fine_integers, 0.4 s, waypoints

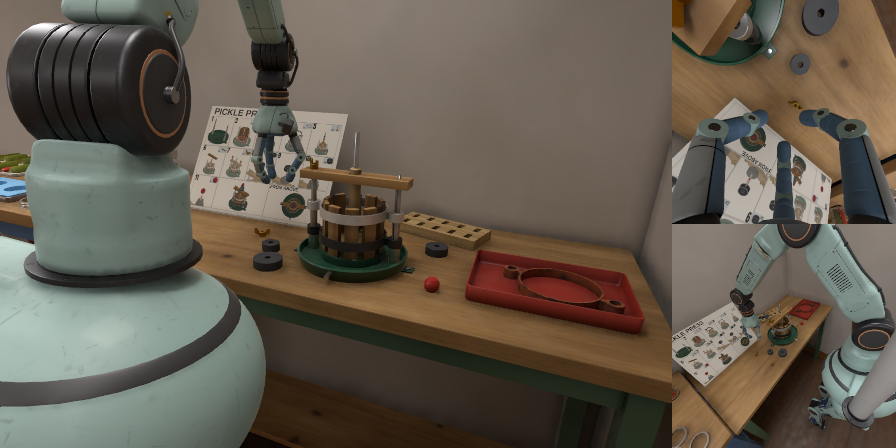R 490 130 149, 0 0 -100, -32 95 0, 41, tips 0 -29 147, 25 14 146, -25 14 146. Base. Camera -321 -384 366, 86 39 -32, 42 -91 2
49040,13050,14889,5039,-30969,-21,4145,0,-2904,14674,2463,1437,14640,-2479,1431,14640,0,0,0

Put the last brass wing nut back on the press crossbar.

49076,14710,9222,12869,-28645,-28,4121,0,-2910,14682,2484,1457,14598,-2471,1413,14593,8,-1,-1
